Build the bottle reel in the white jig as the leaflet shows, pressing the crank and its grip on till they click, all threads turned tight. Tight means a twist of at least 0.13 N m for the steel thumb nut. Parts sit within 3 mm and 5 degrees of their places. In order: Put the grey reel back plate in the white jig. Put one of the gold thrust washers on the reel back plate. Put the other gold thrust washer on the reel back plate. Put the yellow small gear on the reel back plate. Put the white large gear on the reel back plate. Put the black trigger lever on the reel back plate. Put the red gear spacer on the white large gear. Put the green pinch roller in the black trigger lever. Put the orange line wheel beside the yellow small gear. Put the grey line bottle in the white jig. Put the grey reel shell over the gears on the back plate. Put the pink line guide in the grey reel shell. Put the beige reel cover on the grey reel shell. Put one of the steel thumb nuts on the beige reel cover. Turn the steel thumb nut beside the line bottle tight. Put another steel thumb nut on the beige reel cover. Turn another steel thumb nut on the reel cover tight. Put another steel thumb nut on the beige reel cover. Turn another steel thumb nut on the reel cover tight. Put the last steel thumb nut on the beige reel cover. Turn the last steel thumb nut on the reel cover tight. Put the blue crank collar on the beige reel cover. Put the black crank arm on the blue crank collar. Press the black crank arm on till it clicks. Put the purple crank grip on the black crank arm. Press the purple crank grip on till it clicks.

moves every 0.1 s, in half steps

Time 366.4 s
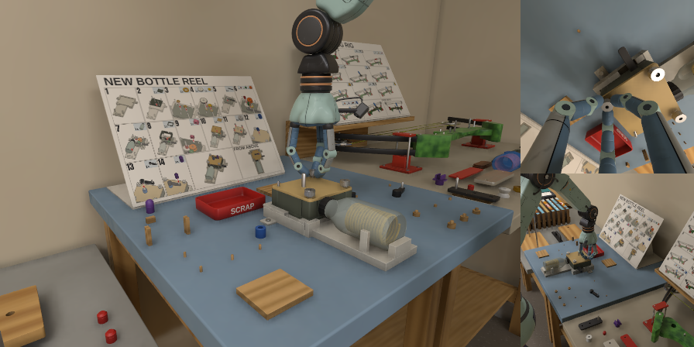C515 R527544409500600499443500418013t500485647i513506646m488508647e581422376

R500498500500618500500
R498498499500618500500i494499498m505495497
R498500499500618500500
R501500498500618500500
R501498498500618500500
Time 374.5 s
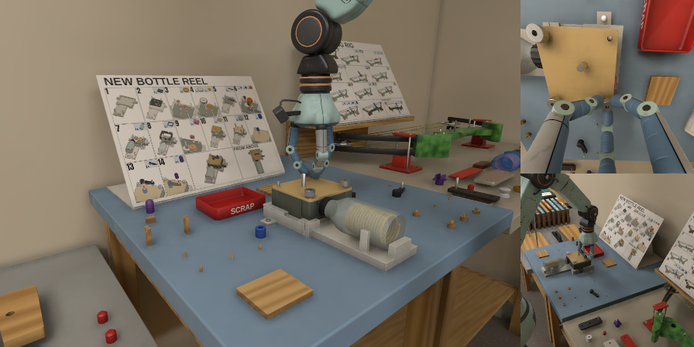C515 R527544409501600499493501600013t500485646i512507647m487508646e581423376

R501500498500618500500
R501498498500618500500
R500498500502618501500m504495497
R500500500502616501500
R500500500500618500500
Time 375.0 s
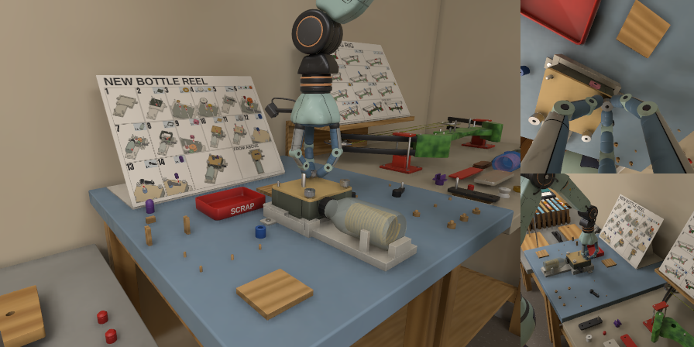C515 R527544409501600500587500550013t500485646i513507647m487507646e581422376

R500498500500618500500
R500498500500616500500
R500500500500610500500t500504498m504498498
R500500500500570500500
hold
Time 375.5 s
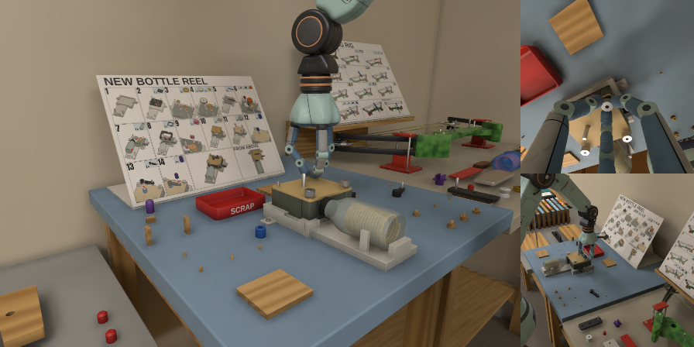C515 R527544409501600499595499468013t500485646i513507647m487506646e581423376

R500498500500504500500
Rt500503499i495498498m503499499
hold
Rt500502499i496499498m502499499
Rt500501499i499499499m501499499
R500500500500490500500t500499500i501500500m499500500
R500500500500452500500t500498500i502501500m498501500
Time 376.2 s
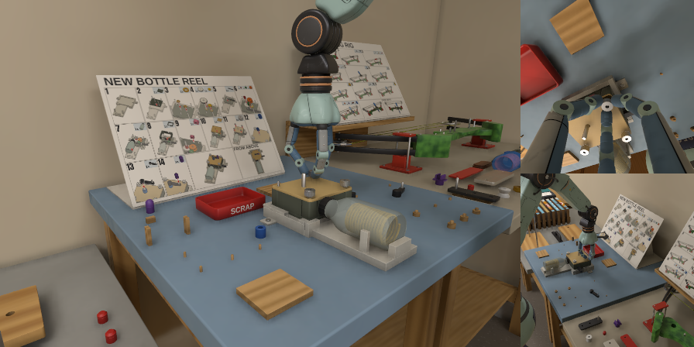C515 R527544409501600499597499474016t500484646i514508647m486507646e581423376

R500500500500412500500
R500500500500394500500
R500500500500390500500
R500500500500388500500i501501500
R500500500500390500500m500501500
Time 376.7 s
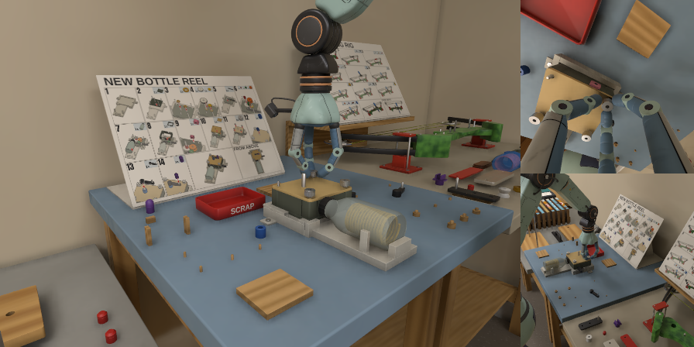C515 R527544409501600500573500568019t500483646i515509647m485508646e581422376

R500500500500390500500
R500500500500390500500
R500500500500390500500
R500500500500390500500
R500500500500390500500
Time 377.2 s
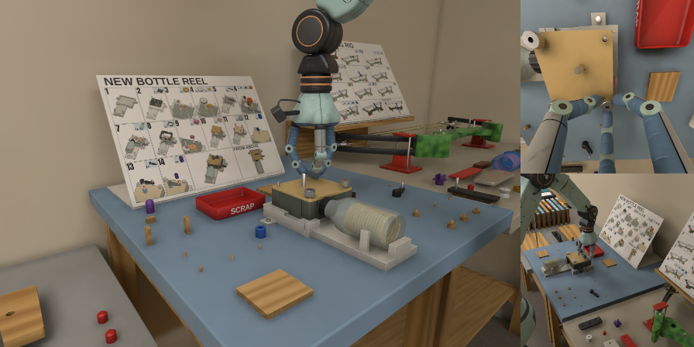C515 R527544409501600500478500598019t500483646i516509647m485508646e581422375

R500500500500388500500
R500500500500390500500
R500500500500390500500
R500500500501390498500
R500500500501390498500
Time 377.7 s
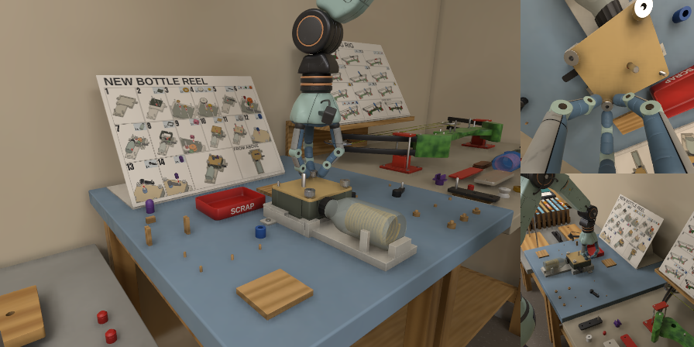C515 R527544409500600500404500530019t500483646i516509647m485508646e582422375

R500500500500388500500
R500500500500388500500
R500500500501390498500
R500500500501390498500
R500500500500390500500
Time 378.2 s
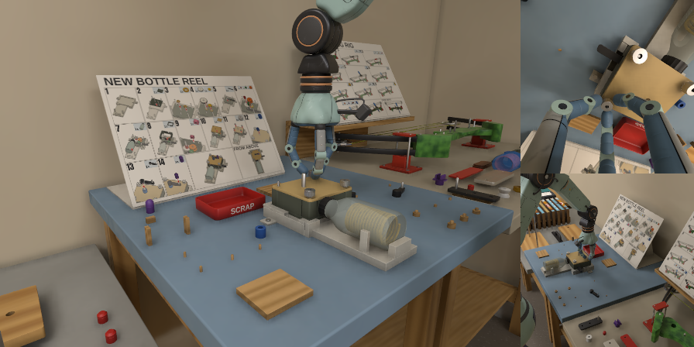C515 R527544409501600500420500440019t500483646i516509647m485508646e581422375

R500500500500390500500
R500500500501390498500
R500500500501388498500
R500500500500390500500
R500500500500390500500
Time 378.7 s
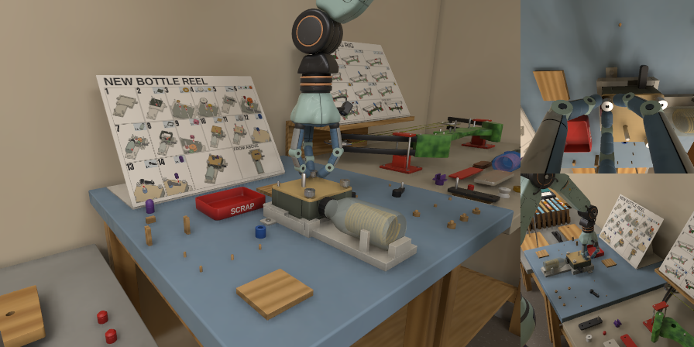C515 R527544409500600500522500403019t500483646i516509647m485508646e581422375

R500500500500390500500
R500500500500396500500
R500500500500436500500
hold
R500500500500496500500
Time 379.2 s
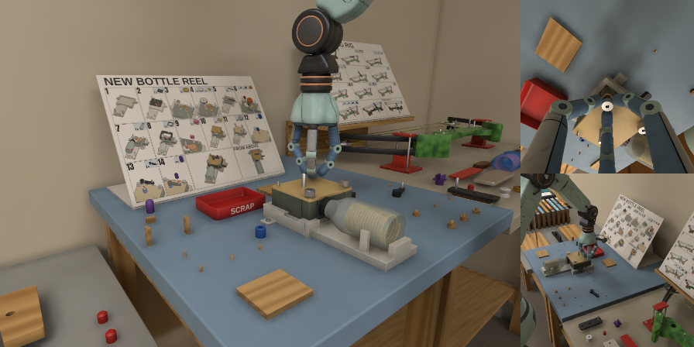C515 R527544409500600500574499432019t500483646i516509647m485508646e581422376

hold
hold
Rt500505500i495497499m504498500
R501502498500502500500
R501502498500508500500
R500500500500522500500t500501499i499499499m501500499
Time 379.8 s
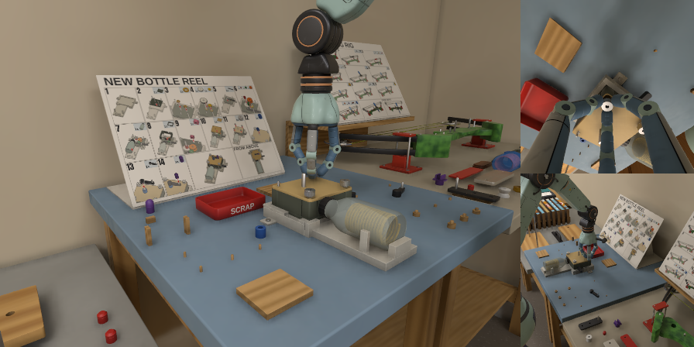C515 R527544409500600500572500431014t500485647i514508647m487507647e581422375

R500500500500560500500t500505498i494497497m504498498
R500502500500598500500t500505497m505497497
R500500500500614500500m505496497
R501500498500618500500
R501500498500620500500m504495498
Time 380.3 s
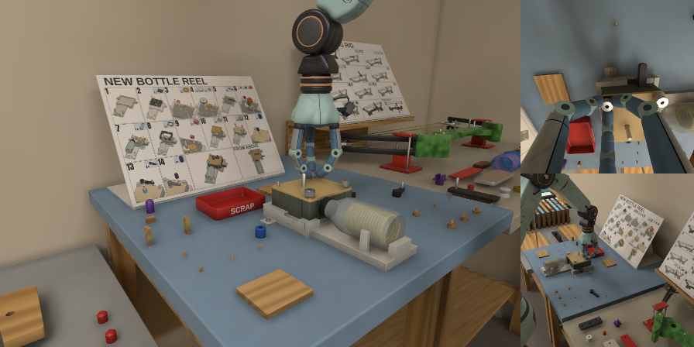C515 R527544409501600500495500400013t500485646i513507646m488508646e581422375

R500500500500618500500t500505498
R500500500499616502500
R500500500499616502500
R502500501500618500500
R500500500500618500500
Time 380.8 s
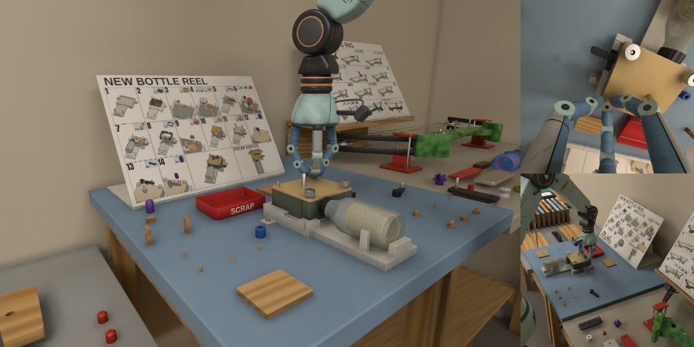C515 R527544409500600500408500461013t500485646i512507646m487507646e581422375

R501500498500620500500
R501500498499618502500
R500500500499616502500
R500500500500618500500
R501500498500620500500
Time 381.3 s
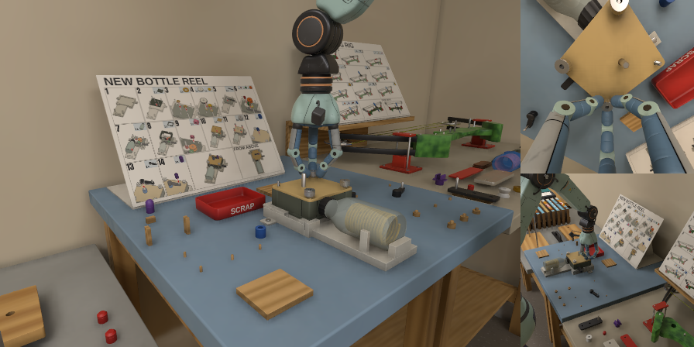C515 R527544409501600500425500566013t500486646i512508646m487508647e581422375

R501500498499618502500
R500500500499618502500
R500500500500618500500
R501500498500618500500
R501500498499616502500
